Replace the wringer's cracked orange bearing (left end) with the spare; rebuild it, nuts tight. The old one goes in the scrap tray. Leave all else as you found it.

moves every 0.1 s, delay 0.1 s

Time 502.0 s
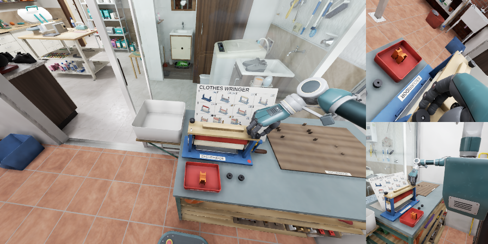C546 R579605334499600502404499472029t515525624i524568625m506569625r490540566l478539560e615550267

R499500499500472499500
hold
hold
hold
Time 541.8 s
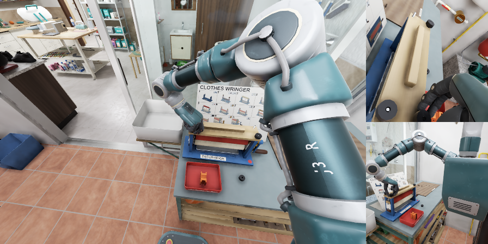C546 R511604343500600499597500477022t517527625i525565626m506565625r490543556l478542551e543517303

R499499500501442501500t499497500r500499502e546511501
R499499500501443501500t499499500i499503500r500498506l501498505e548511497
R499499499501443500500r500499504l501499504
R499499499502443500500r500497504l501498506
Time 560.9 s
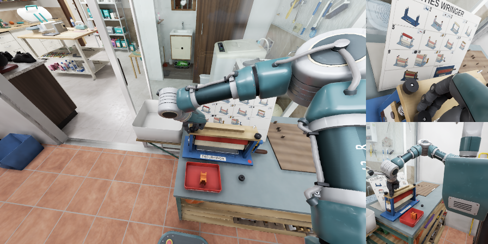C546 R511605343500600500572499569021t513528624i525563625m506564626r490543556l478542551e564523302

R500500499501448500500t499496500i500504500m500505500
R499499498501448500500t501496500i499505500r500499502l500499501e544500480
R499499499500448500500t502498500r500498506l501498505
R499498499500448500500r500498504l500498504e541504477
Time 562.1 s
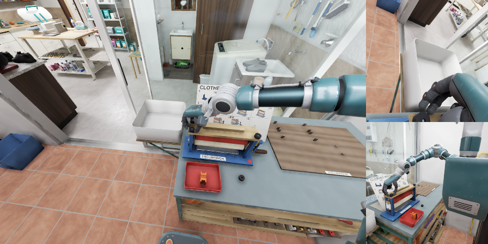C546 R511605343500600500415500552029t515525624i524568625m506569626r490540566l478539559e596533288

R500500499501462500500e507562508
R499500499501457499500
R498501499500451499500
R497500499500448500500
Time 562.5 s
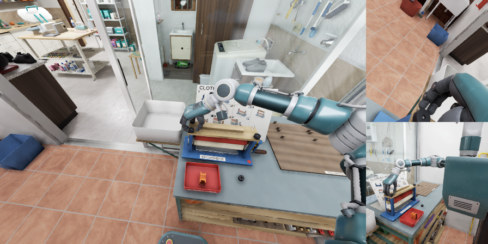C546 R511605343501600501400501494029t515525624i524568625m506569626r490540566l478539559e593552293

R498500499500447500500
R499500499501447500500
R498500499501452499500e458501523
R498500499500470499500
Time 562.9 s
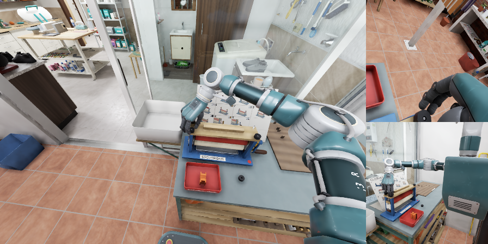C546 R511606343499600500429500429029t515525624i524568625m506569626r490540566l478539559e579557302

hold
hold
R500500499501500499500
R499500499t500503500i500497500m500496500
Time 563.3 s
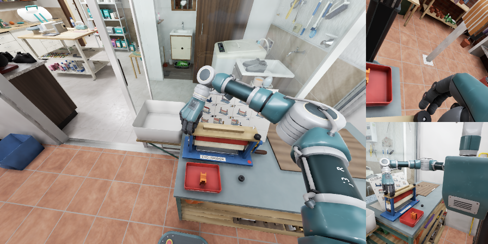C546 R511606343499600500437500422029t515525624i524568625m506569626r490540566l478539559e576557304

Rt500505500i500495500m500494500
R498501498501501499500i500495500
R499501498501503499500t500504500i500495500m500494500
R500501498500504499500t500501500i499499500m500499500
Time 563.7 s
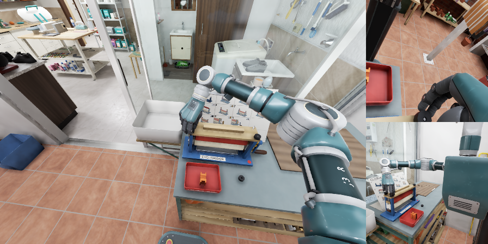C546 R511606343500600501436501423020t515528625i524564626m506564626r490540566l478539559e577557304

R500501498500507499500t501509498i499496499m500496498r500500499l501500499
R500501499500512500500t503518494i498492497m499492496r500500497l501500497
R500500499500522500500t503523492i498490496m499489495e518499491
R499500499500530500500t504522492r500500497
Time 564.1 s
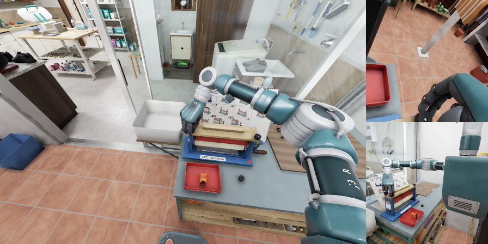C546 R511606343501600501423501436018t513530624i523562625m506564625r490540563l479539557e581556301

R499500499500533500500t505522493i499490497m500487495r500500497l501501497
R498499500501532501500t507521493e525496484
R498499501501532501500m499485494r500500497
R499499501501530501500t510521493i498493498r500500497l500500498
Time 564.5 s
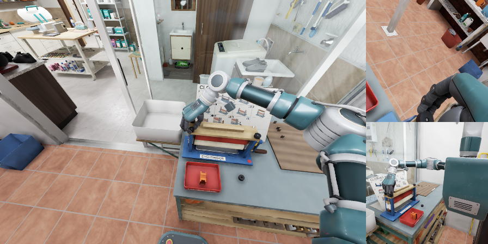C546 R511605342501600501403501477016t509531623i524559624m508565626r490540560l480540554e591554296

R499500500500500500500
Rt513521493m499484493r500501498l500500498
hold
hold
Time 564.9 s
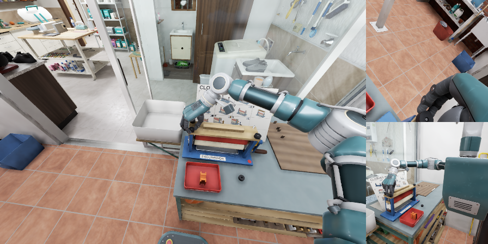C546 R511606342501600500403501476015t512532624i524560625m505564626r491541558l479540552e591555295

Rm500486494r499501499l500501499
Rt510520493
Rt505510498i499497499m500493498
R498499499t500499500i500501500m500499500r501499501l500499501
Rm500501500
Rt500499500i500502500m500502500
Rt501499500i500502500
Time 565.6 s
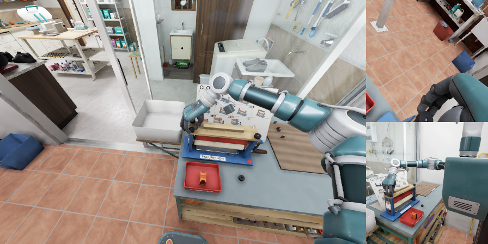C546 R511605342501600501403501476020t511529624i525562625m505566626r491540558l479540552e591555295

Rt501497500i500503500m500503500
Rt503491500i500510500m500507499r499500503l500500502
Rt503492500i499510500m501506499r499500504l500501504
Rt503495500i499507500r499499504l500500504
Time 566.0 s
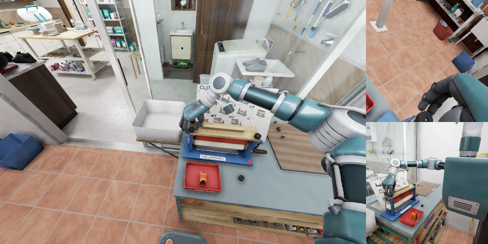C546 R511605342501600501403501477034t513522624i524570625m506572625r490540560l478540554e591555295

Rm501501500r500500502
R499495499r500500502l500500502
R499487499r500500502
R500478498500502500500r500500502l500500502e502486498
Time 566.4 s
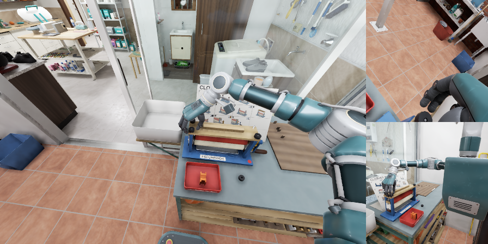C546 R511603342501600501403501477037t515521624i524572625m507573625r490540563l478540557e591554295

R502473496500504500500r500500502
R512476491500508500500r500500502
R525485484500512500500l501500501
R539493477500515500500
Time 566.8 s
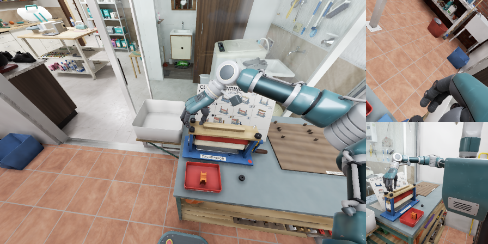C546 R517594339501600501401501487037t515521624i524572625m507573625r490540566l478540559e598548289

R546497472500516500500e542498454
R549499470500516500500l500499501e541497447
R549500469499517500500
R549501469499517500500
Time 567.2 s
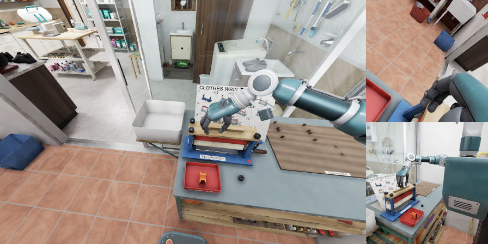C546 R536594328501600501401500511037t515521624i524572625m507573625r490540566l479539560e615548268

R549502470499517500500
R547511472500518499500
R543522474500519499500
R535536478499519500500
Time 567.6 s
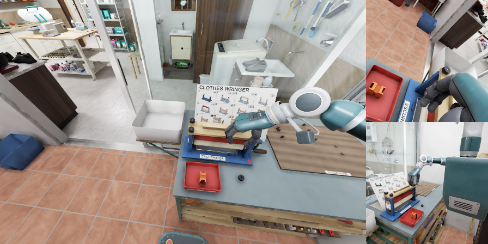C546 R556598316501600501407500536037t515521624i524572625m507573625r490540566l479539560e624552243

R526546483499519500500
R520552488500518500500
R517554490500517500500
R515553490500516500500
